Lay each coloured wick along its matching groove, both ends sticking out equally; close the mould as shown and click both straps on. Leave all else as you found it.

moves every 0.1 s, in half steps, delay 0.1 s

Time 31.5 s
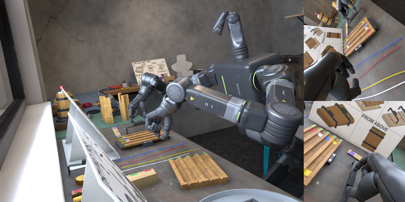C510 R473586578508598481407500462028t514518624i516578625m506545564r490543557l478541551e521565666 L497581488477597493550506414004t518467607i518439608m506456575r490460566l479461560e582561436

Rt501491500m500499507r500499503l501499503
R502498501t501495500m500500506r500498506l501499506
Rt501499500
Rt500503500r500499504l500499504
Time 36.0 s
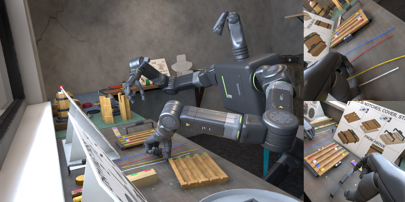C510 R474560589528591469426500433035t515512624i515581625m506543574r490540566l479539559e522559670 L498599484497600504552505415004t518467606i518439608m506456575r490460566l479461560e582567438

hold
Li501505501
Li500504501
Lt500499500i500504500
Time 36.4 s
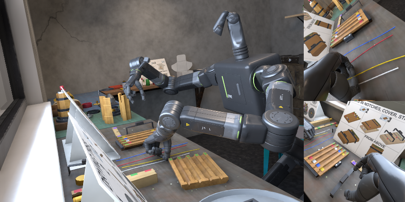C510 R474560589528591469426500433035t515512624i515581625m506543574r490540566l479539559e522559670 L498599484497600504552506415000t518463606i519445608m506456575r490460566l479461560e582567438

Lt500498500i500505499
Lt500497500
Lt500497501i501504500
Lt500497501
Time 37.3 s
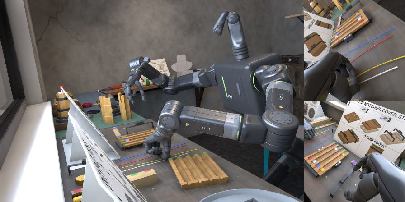C510 R474560589528591469426500433035t515512624i515581625m506543574r490540566l479539559e522559670 L497599484497600505552506415000t518461606i519450608m506456574r490460566l478461559e582567438

L503494500m500500497r500500497l501499497
L503484500m500500497r500500497
L500474503m500500497r500500497l500500498
L501468506500500503500m500500497r500500497l500500498
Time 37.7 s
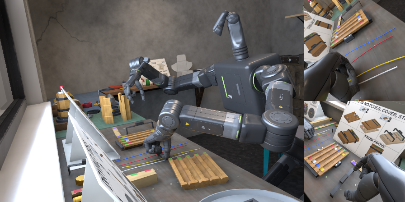C510 R474560589528591469426500433035t515512624i515581625m506543574r490540566l479539559e522559670 L498598484497600504552505415000t518461606i519450608m507456569r490460561l479460555e581567438

L502456511498500503500m500500497r500499498
L499442514496500505500m500500497l500499498
L496430522495502506500r499499499
L496424526495502506500r499499499l500499499e475466504
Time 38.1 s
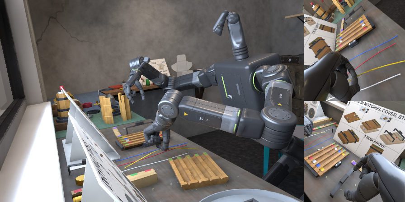C510 R474560589528591469426500433035t515512624i515581625m506543574r490540566l479539559e522559670 L497588486494600503552506415000t518461606i519450608m507456565r490459559l479460553e578562438

L494426532495502506500
L489434542494502508500r500499499
L482446559494502508500
L474464573492500507500
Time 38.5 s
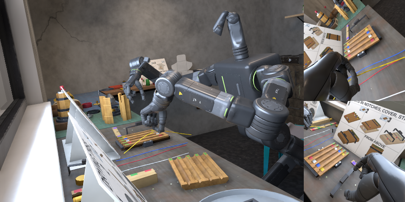C510 R474560589528591469426500433035t515512624i515581625m506543574r490540566l479539559e522559670 L495574493489599499551505414000t518461606i519450608m507456565r490458558l478459552e573557439

L469482584492500507500
L469496586494502508500
L469502586496502509500
L469502586497502508500e449490547
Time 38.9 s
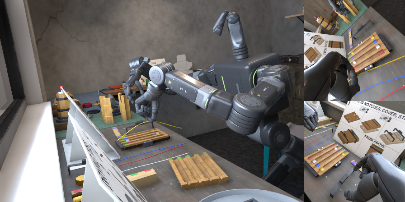C510 R474560589528591469426500433035t515512624i515581625m506543574r490540566l479539559e522559670 L488570510484599494550503413000t518461606i519450608m507456565r490458557l478459552e561555447

L469502586495500506500
L468502585494500508500
L468502585494502508500
L470500582496502509500
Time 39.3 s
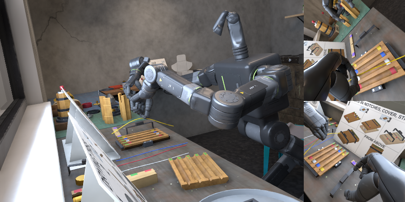C510 R474560589528591469426500433035t515512624i515581625m506543574r490540566l479539559e522558670 L481571529480597491549502413000t518461606i519450608m507456565r490458557l478459552e550552459

L474502573497502508500
L480502557496500505500
L487500542498500503500
L493498527499500504500
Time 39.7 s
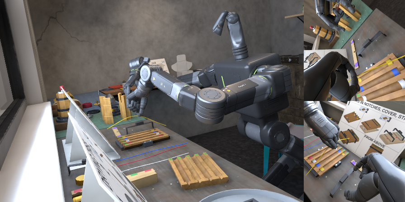C510 R474560589528591469426500433035t515512624i515581625m506543574r490540566l479539559e522558670 L475572545475596488548501412000t518461606i519450608m507456565r490458557l478459552e542551471

L497498510
L502498501
hold
hold
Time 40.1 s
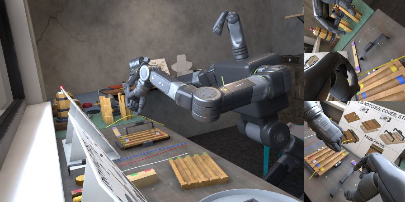C510 R474560589528591469426500433035t515512624i515581625m506543574r490540566l479539559e522558670 L473572548474596487548501412000t518461606i519450608m507456565r490458557l478459552e540551474

hold
hold
L504498495
hold
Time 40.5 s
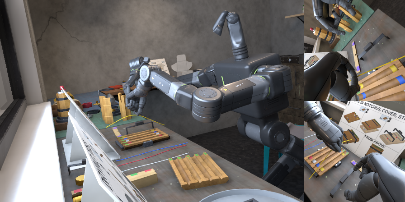C510 R474560589528591468426500433035t515512624i515581625m506543574r490540566l479539559e522558670 L473572548474596487548502412000t518461606i519450608m507456565r490458557l478459552e541551474

hold
hold
hold
hold
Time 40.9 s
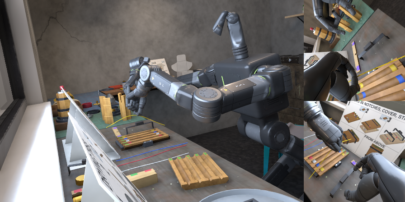C510 R474560589528591469426500433035t515512624i515581625m506543574r490540566l479539559e522558670 L473572548474596487548502412000t518461606i519450608m507456565r490458557l478459552e541551474

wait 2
L502500501502504494500
L500504503505508489500
L499512504508510486500
L498520503509510481500
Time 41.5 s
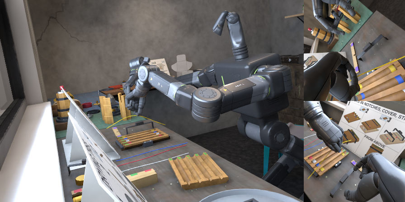C510 R474560589528591469426500433035t515512624i515581625m506543574r490540566l479539559e522558670 L473572548477597489545501411000t518461606i519450608m507456565r490458557l478459552e540551475

L497530500507506483500
L498538499507502488500
L500540497504500491500
L500534497503500492500e500512503
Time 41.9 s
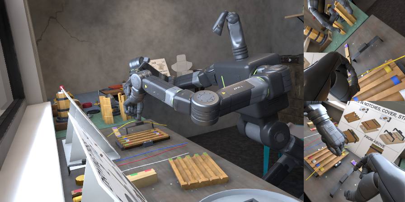C510 R474560589528591469426500433035t515512624i515581625m506543574r490540566l479539559e522558670 L473579549489599495541501409000t518461606i519450608m507456565r490458557l478459552e540555477

L500530497502500494500
L500526497504500495500
L501526498504500495500
L501526498502500494500
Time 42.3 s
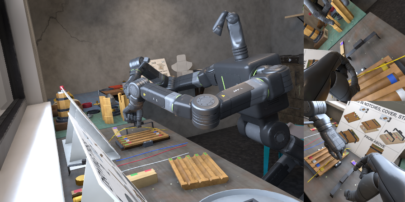C510 R474560589528591469426500433035t515512624i515581625m506543574r490540566l479539559e522559670 L472586549494600498541500409000t518461606i519450608m507456565r490458557l478459552e540558478

L503524500502500494500
L503520500
L502512497501500498500
hold
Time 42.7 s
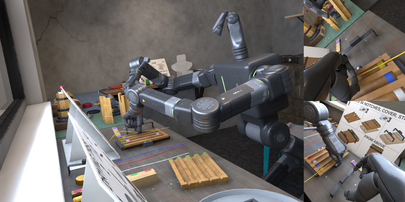C510 R474560589528591469426500433035t515512624i515581625m506543574r490540566l479539559e522559670 L472592549498600499541500409000t518461606i519450608m507456565r490458557l478459552e540561479

hold
hold
hold
hold
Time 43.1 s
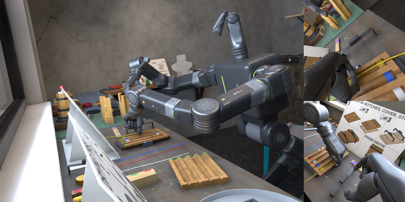C510 R474560589528591469426500433035t515512624i515581625m506543574r490540566l479539559e522559670 L472593549498600499541500409000t518461606i519450608m507456565r490458557l478459552e540561479

hold
L503498500
L503490500
L503476500498500503500
L503464500497500508500
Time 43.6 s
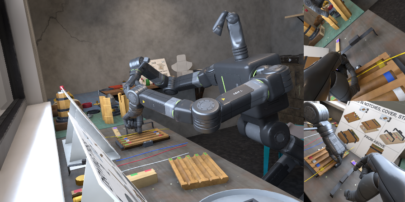C510 R474560589528591469426500433035t515512624i515581625m506543574r490540566l479539559e522559670 L472592549498600499541500409000t518461606i519450608m507456565r490458557l478459552e540561479

L503460500497500508500
L501458498497500508500
L498458499497500508500
L497466498498500506500
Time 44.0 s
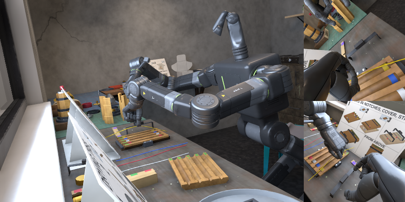C510 R474560589528591469426500433035t515512624i515581625m506543574r490540566l479539559e522559670 L472584549492600496541500409000t518461606i519450608m507456565r490458557l478459552e539557478

L497472498499500504500
L500484497
L502492497499500502500
hold
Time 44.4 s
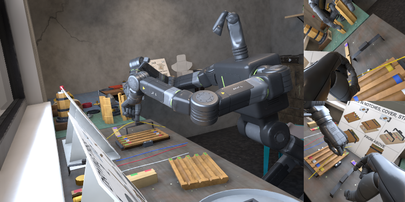C510 R474560589528591469426500433035t515512624i515581625m506543574r490540566l479539559e522559670 L471579548490599496541500409000t518461606i519450608m507456565r490458557l478459552e539554478

hold
hold
hold
L503496500
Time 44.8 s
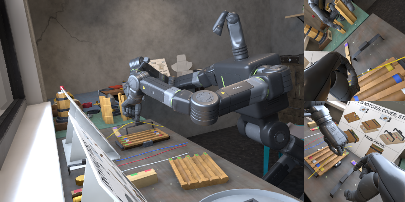C510 R474560589528591469426500433035t515512624i515581625m506543574r490540566l479539559e522559670 L471579548489599495541500409000t518461606i519450608m507456565r490458557l478459552e539554478

hold
hold
hold
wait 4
L497504498
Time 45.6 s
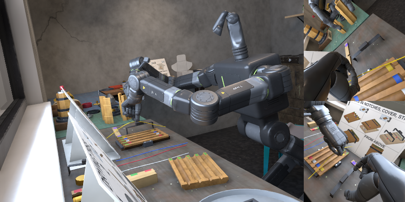C510 R474560589528591469426500433035t515512624i515581625m506543574r490540566l479539559e522559670 L471579548489599495541500409000t518461606i519450608m507456565r490458557l478459552e539554478

L495510496
L501518498
L507524500501500498500
L509528501502500497500
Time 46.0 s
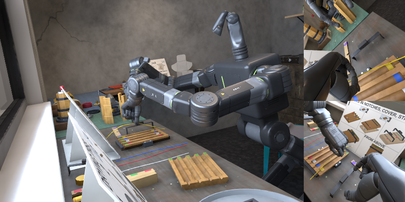C510 R474560589528591469426500433035t515512624i515581625m506543574r490540566l479539559e522559670 L471582548489599495541500409000t518461606i519450608m507456565r490458557l478459552e539555479

L509528501504500495500
L507528500505500494500
L506528499503500492500
L504526501502500494500e500508503
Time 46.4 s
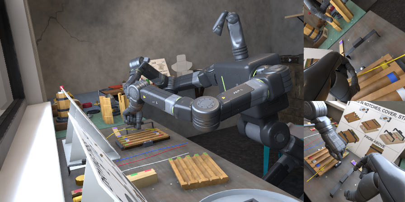C510 R474560589528591469426500433035t515512624i515581625m506543574r490540566l479539559e522559670 L472589549494600498541501409000t518461606i519450608m507456565r490458557l478459552e540560478

L504522501501500496500
L504510498
L503502500501500498500
hold
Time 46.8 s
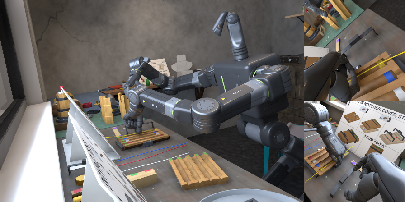C510 R474560589528591469426500433035t515512624i515581625m506543574r490540566l479539559e522559670 L472593549497600498541500409000t518461606i519450608m507456565r490458557l478459552e540561479

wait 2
Lt500498498i500500498m500500502r500500502l501500501
Lt500502499i499494499m500500504l501501504
Lt500506500i499490500m500502506r500500505l501502506
Li499491501m499500507r500501503
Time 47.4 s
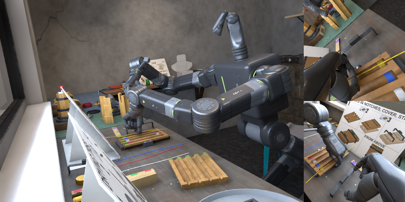C510 R474560589528591469426500433035t515512624i515581625m506543574r490540566l479539559e522559670 L472593549497600499541500409000t518461606i519448607m507456567r490458559l479459554e540561479

Lr500501502l500501504
L503494500m500500502r500500502l500500502
L503482500m500500501r500500502
L504468498r500500502
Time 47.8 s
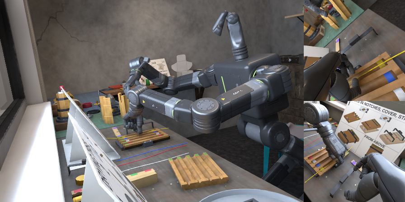C510 R474560589528591469426500433035t515512624i515581625m506543574r490540566l479539559e522559670 L472593549497600498541500409004t518467606i518439608m506456573r490459563l479461559e540561479

L502448497
L505434489500500503500r500501501
L518440461500498507500r500501501
L530464428497496510500
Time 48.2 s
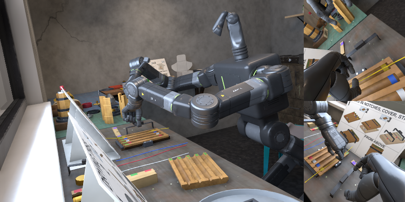C510 R474560589528591468426500433035t515512624i515581625m506543574r490540566l479539559e522559670 L472583548496600499541500409004t518467606i518439608m506457574r490459565l479461560e539556478

L537486405498496513500
L540502398498496513500e560514415
L541508399498496513500e567514418
L540508401498496513500e571514423
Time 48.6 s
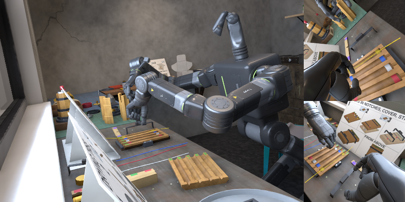C510 R474560589528591469426500433035t515512624i515581625m506543574r490540566l479539559e522559670 L479579530487599497544503410004t518467606i518439608m506457574r490460566l479461560e549558462

L537508408497496510500
L534508416497498510500
L526504437499498509500
L518502461499498504500
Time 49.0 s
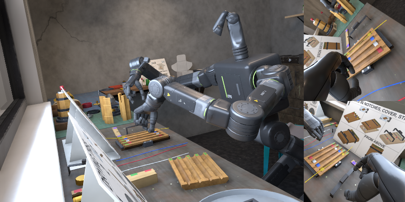C510 R474560589528591468426500433035t515512624i515581625m506543574r490540566l479539559e522559670 L486581510478597495546506411004t518467606i518439608m506457574r490460566l479461560e564561447

L509500481499500502500
hold
hold
hold
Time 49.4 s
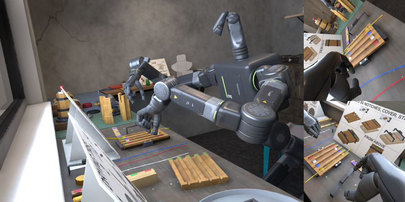C510 R474560589528591469426500433035t515512624i515581625m506543574r490540566l479539559e522559670 L488581505475597494546506412004t518467606i518439608m506457574r490460566l479461560e568561444

hold
Le502482494
Le505466489
Le507462488
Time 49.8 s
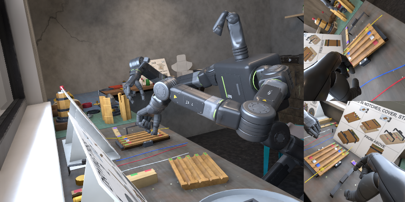C510 R474560589528591469426500433035t515512624i515581625m506543574r490540566l479539559e522559670 L488581505476597494546506412004t518467606i518439608m506457574r490460566l479461560e568560443

Le504468491
hold
hold
hold
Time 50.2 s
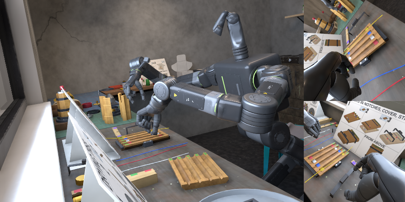C510 R474560589528591469426500433035t515512624i515581625m506543574r490540566l479539559e522559670 L488581505476597494546506412004t518467606i518439608m506457574r490460566l479461560e569554441

L503510500504498495500
L501522498505498489500
L501536498510498483500
L500542497513498479500
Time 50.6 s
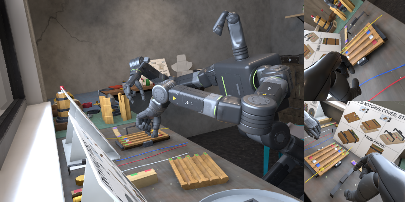C510 R474560589528591469426500433035t515512624i515581625m506543574r490540566l479539559e522559670 L488585505481598497547506412004t518467606i518439608m506457574r490460566l479461560e569555442

L500544497513498479500
L501542498510500483500
L501536498505500489500
L501530498502500494500
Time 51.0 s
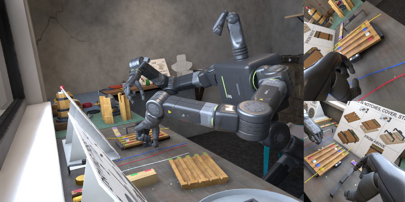C510 R474560589528591469426500433035t515512624i515581625m506543574r490540566l479539559e522559670 L488596505496600505549506413004t518467606i518439608m506457574r490460566l479461560e567561444

L502524501
L503520500e502504501
L503510500
L501504498
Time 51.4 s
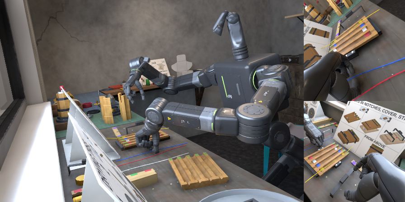C510 R474560589528591469426500433035t515512624i515581625m506543574r490540566l479539559e522558670 L488599505497600505549506413004t518467606i518439608m506457574r490460566l479461560e567562445

hold
hold
Lt499496501i500505500
hold
Lt500497501
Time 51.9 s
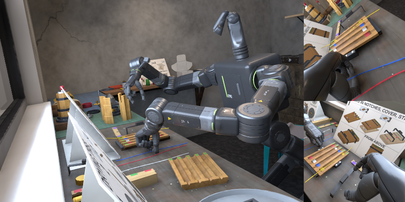C510 R474560589528591469426500433035t515512624i515581625m506543574r490540566l479539559e522558670 L488599505497600505549506413001t517465606i518441608m506457574r490460566l479461560e567562445

Lt500499501i500504501
Lt500499501i500504501
Li500504500
Lt500498500i500504500
